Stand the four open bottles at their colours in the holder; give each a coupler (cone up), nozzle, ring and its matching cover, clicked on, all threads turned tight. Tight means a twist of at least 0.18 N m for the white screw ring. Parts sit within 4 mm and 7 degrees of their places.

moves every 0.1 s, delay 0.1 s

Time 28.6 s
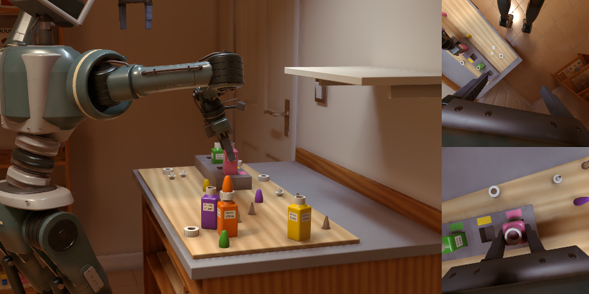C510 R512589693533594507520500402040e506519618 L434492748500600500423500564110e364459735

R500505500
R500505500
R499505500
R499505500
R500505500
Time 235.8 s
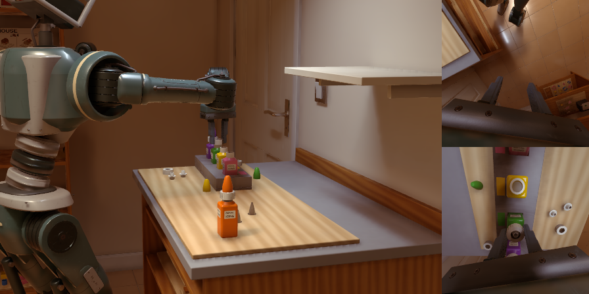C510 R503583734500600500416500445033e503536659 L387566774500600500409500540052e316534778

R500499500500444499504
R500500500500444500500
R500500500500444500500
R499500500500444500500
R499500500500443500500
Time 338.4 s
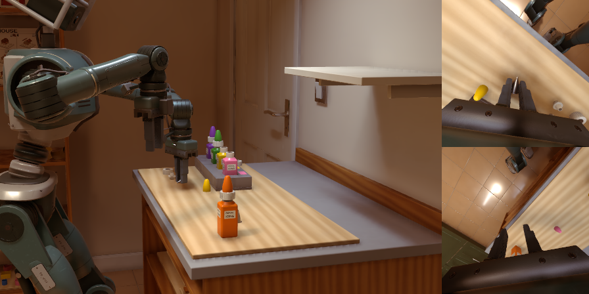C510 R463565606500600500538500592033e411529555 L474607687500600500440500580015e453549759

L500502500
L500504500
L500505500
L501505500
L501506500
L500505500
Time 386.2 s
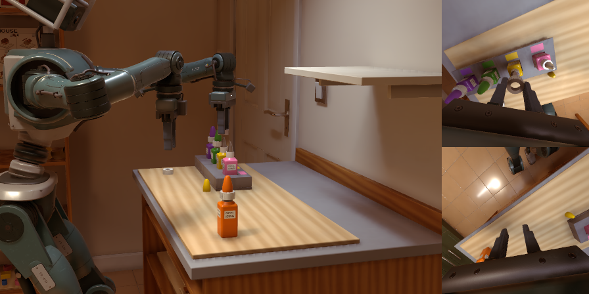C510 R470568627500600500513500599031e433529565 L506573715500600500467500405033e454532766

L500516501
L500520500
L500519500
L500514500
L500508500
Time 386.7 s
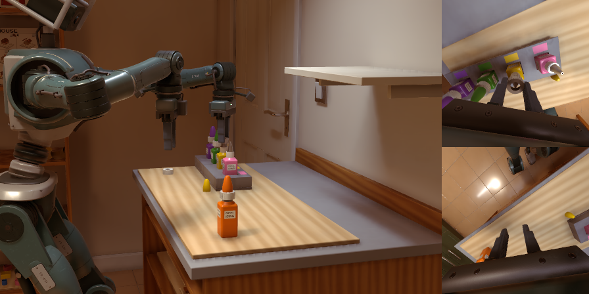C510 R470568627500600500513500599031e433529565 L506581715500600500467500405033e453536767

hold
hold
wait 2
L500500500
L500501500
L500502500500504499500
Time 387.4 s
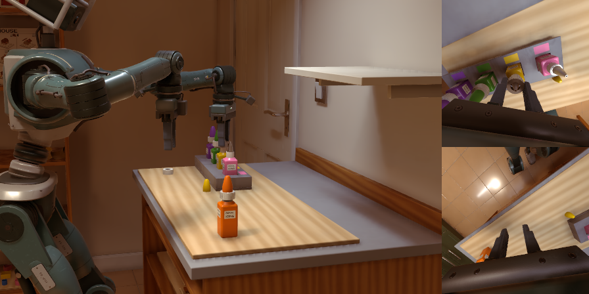C510 R470568627500600500513500599031e433529565 L506583715500600500467500405033e453537767

L499503500500512500500
L499504500500525500500
L500503500500537500500
L500502501500545500500
L500502501500548500500
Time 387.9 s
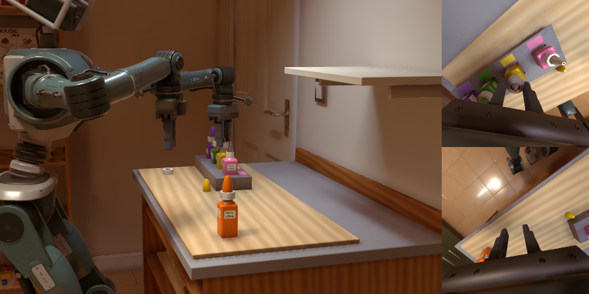C510 R470568627500600500513500599031e433529565 L506584715501600500438500421032e453537768

L499502500501548500500
L499503500501548500500
L500503499500549500500
L500503499500549501500
L500502499501549501500
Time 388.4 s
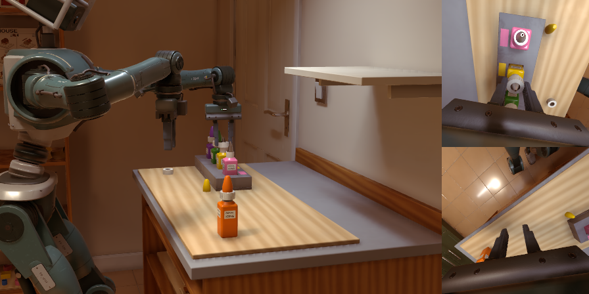C510 R470568627500600500513500599031e433529565 L506584715501600499400501498032e453536768

L501502499501548500500
L501502500501549500500
L501502501501549500500
L501500501500548500500
L500501501500548500500
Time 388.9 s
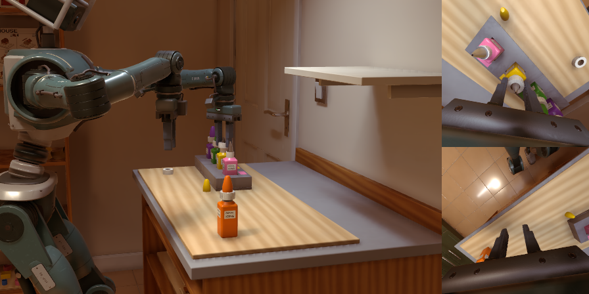C510 R470568627500600500513500599031e433529565 L506584715500600500435500576032e453534767

L499501501500548500500
L499501500500548500500
L500502500500548500500
L500502500501548500500
L500502500501544500500
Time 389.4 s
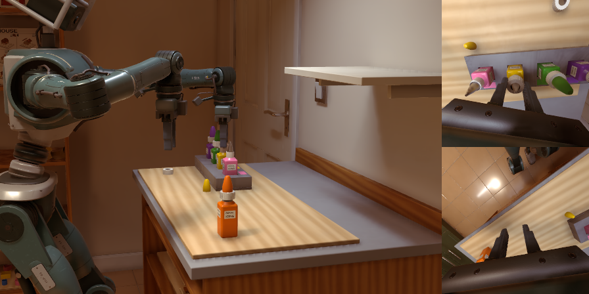C510 R470568627500600500513500599031e433529565 L506584715500600500518500598032e453534768

L500502500501526500500
L500502500500510500500
hold
hold
L500500500500500500500
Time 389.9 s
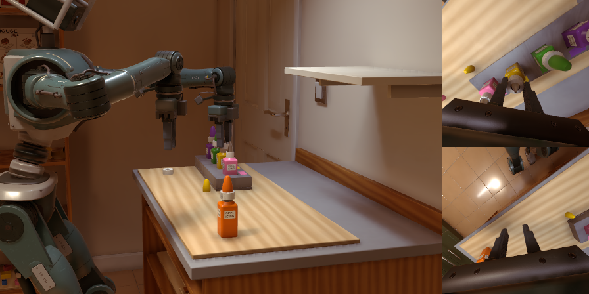C510 R470568627500600500513500599031e433529565 L506584715500600500557500582032e453533768

hold
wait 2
L500501500500476501511
L500502500500453501500
L500501500500444500500
L500500500500444500500
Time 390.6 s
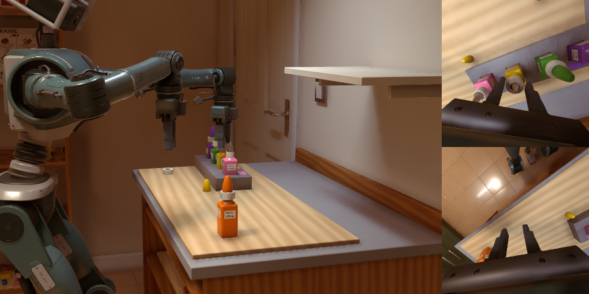C510 R470568627500600500513500599031e433529565 L506585715500600500527500596043e453534768

L500500500499444500500
L500500500499444500500
L500500500499444500500
L499500500499444501500
L499500501499444501500
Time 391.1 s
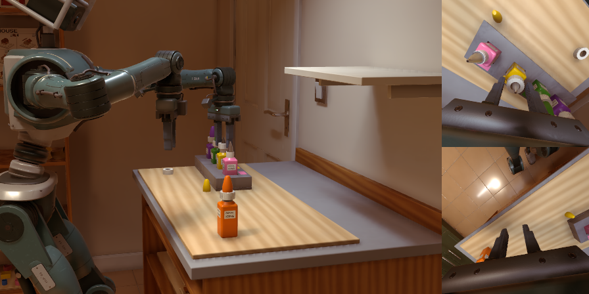C510 R470568627500600500513500599031e433529565 L506584715500600500431501572043e453534768

L500500501500443500500
L500500500500443500500
L500500499500444500500
L500500500500444500500
L500500500499444500500
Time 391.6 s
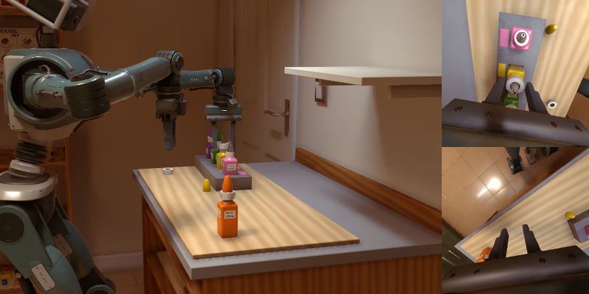C510 R470568627500600500513500599031e433529565 L506585715501600500402501478043e453535768

L500500500499443500500
L500500500499444501500
L500500500500444501500
L500501500500444500500
L500501500500444500500
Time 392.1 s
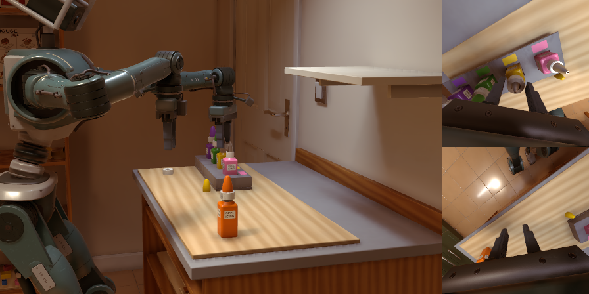C510 R470568627500600500513500599031e433529565 L506584715501600500468500405043e453536768

L500500500499444500500
L500500500499444500500
L500500500500444500500
L500500500500443501500
L500500499500444501500
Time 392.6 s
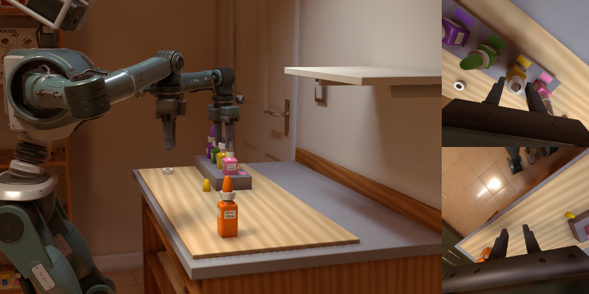C510 R470568627500600500513500599031e433529565 L506585715501600500565500424043e453538768

L500500500499443500500e500508498
L500500500499444500500
L500500501500443500500
L500500500500448501485
L500500500500469500500
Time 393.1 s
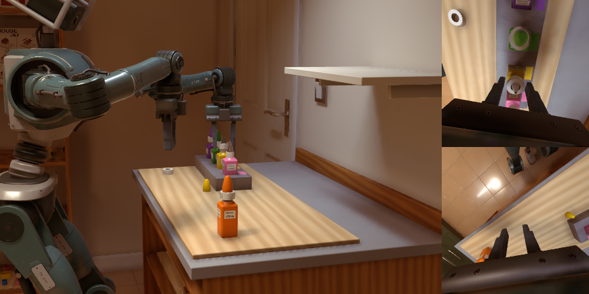C510 R470568627500600500513500599031e433529565 L506584715500600500598499517043e453541766

L500500500500494500500
L500500501500523500500
L500500501500544500500
L499500501500554500500
L499500500501556500494
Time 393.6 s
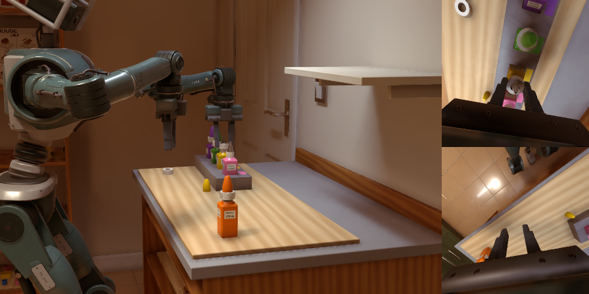C510 R470568627500600500513500599031e433529565 L506585715500600500599500512033e453541767

L499500499501556500500
L499500499501556500500
L500500499500557500500
L501500499500557500500
L501500499500556500500
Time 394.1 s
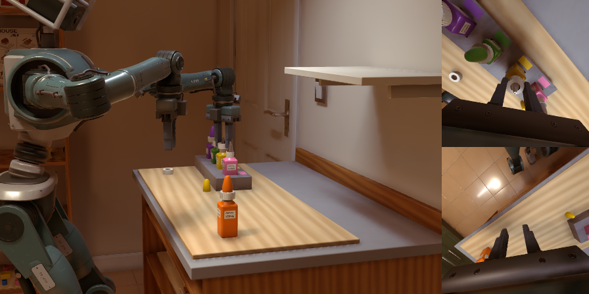C510 R470568627500600500513500599031e433529565 L506585715501600500562500421033e453538767

L501500500500555500500
L500500501500556499500
L500500502500556499500
L499500502501556499500
L499500502501556499500
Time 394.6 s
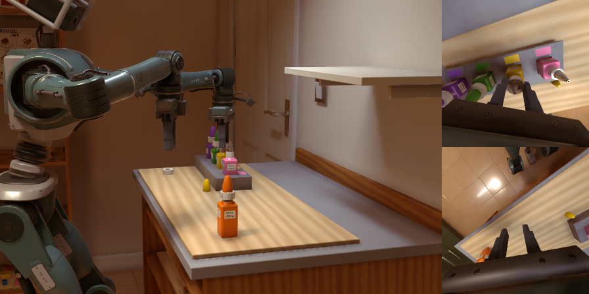C510 R470568627500600500513500599031e433529565 L506585715501600499465500406033e453537768

L499501501501556500500
L499501500501556500500
L499501499501556500500
L500501499501556500500
L501501499501556500500
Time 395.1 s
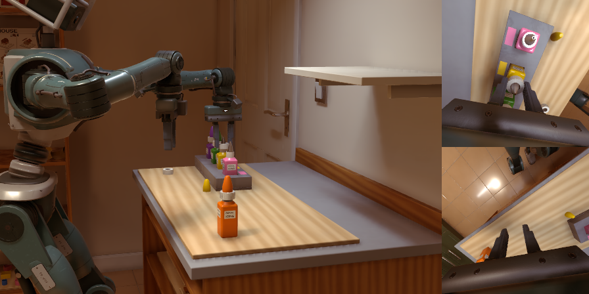C510 R470568627500600500513500599031e433529565 L506585715501600499402501482033e453535768

L502500500500557500500
L502500501500556500500
L501500501500557499500
L500500501500557499500
L500500501501556499500
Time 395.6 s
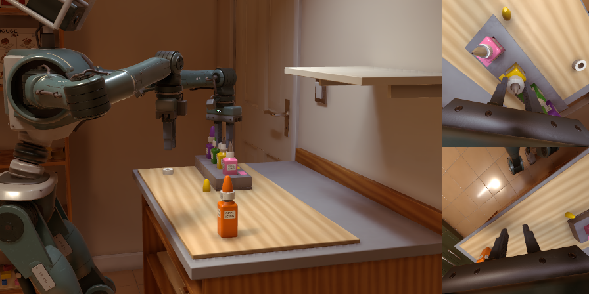C510 R470568627500600500513500599031e433529565 L506585715500600499433500575033e453534768

L500500500501556499500
L500500500501556499500
L500500500501556500500
L500500500501551500500
L500500500500533500500
